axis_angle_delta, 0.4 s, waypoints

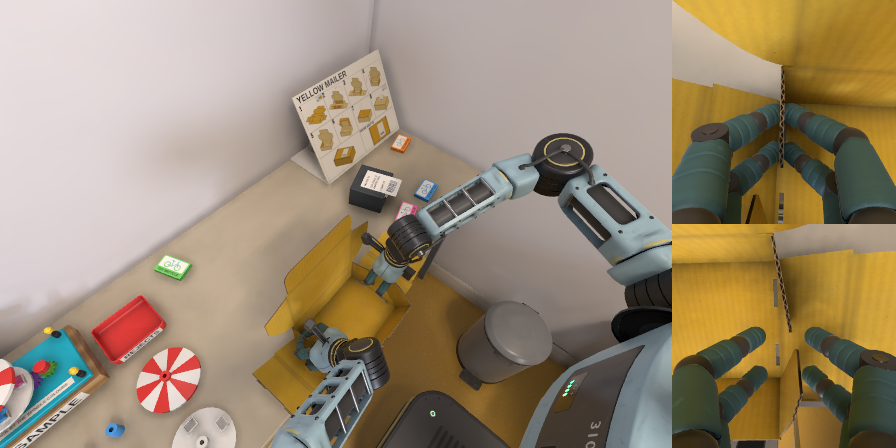R 479 -122 856, 13 1 -99, 3 -100 0, 30, tips 19 -22 131, 19 24 131, -19 24 131, -19 -22 131. L 510 107 832, 63 5 -78, 7 -100 0, 0, tips 19 5 130, 19 -8 130, -19 -8 131, -19 5 131. Base. Camera 331 249 1595, 38 -46 -80, -75 -66 3

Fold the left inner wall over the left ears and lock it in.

right position: 0.3 -0.1 -2.1; rotation: 0.03 -0.98 -0.19 0.1; gripper: 1.3; thumb: 0.0 1.0 0.0; index: 0.0 -0.8 0.0; middle: 0.0 -0.8 0.0; ring: 0.0 0.9 0.0
left position: 0.1 0.0 -0.1; rotation: -0.68 -0.67 0.28 0.2; thumb: 0.0 -2.0 -1.2; index: 0.0 3.0 -2.0; middle: 0.0 3.3 -2.2; ring: 0.0 -3.1 -2.3
base: 0.0 0.0 0.0
